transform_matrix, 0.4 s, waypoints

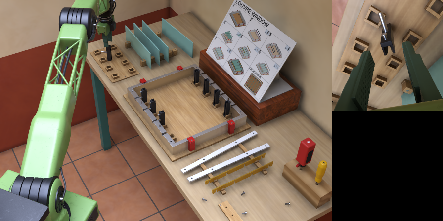R 1111 334 99, -1 0 -100, 99 12 -1, 40. Base. Camera -578 -700 1493, 67 29 -69, 39 -92 -1
matrix: -0.118 0.993 -0.006 1.111 0.993 0.118 -0.005 0.334 -0.004 -0.006 -1.000 0.099; gripper: 0.040
base: 0.000 0.000 0.000

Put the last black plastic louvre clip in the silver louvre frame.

matrix: -0.121 0.993 -0.002 1.111 0.993 0.121 -0.002 0.334 -0.002 -0.002 -1.000 0.094; gripper: 0.034
